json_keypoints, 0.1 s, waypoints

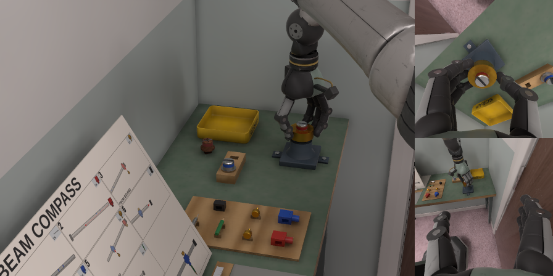R 464 -298 295, 65 58 -50, 68 -74 2, 126, tips 0 -75 145, 23 74 147, 0 74 147, -23 74 147. L 656 56 74, 0 0 -100, -11 99 0, 48, tips 0 31 144, 23 -27 146, 0 -35 147, -23 -26 146. Base. Camera -457 796 778, 80 -37 -48, -43 -90 -2
{"right": {"points": [386.1, -367.4, 355.0, 414.4, -244.1, 293.9, 513.1, -351.8, 297.1], "thumb": [0.0, -75.3, 145.1], "index": [23.0, 73.6, 146.7], "middle": [0.0, 73.6, 146.7], "ring": [-23.0, 73.6, 146.7]}, "left": {"points": [656.5, 56.2, 194.1, 652.5, 90.0, 74.1, 660.1, 22.5, 74.1], "thumb": [0.0, 30.7, 144.5], "index": [23.0, -26.6, 146.0], "middle": [0.0, -34.9, 146.8], "ring": [-23.0, -25.5, 146.0]}, "base": [0.0, 0.0, 0.000]}

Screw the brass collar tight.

{"right": {"points": [385.9, -367.1, 355.1, 414.3, -243.9, 293.9, 513.0, -351.6, 297.3]}, "left": {"points": [658.4, 56.0, 194.3, 673.1, 79.5, 74.5, 642.2, 35.8, 74.1], "thumb": [0.0, 20.8, 142.3], "index": [23.0, -22.9, 145.4], "middle": [0.0, -24.2, 144.8], "ring": [-23.0, -22.8, 145.5]}, "base": [-0.9, -0.1, 0.000]}
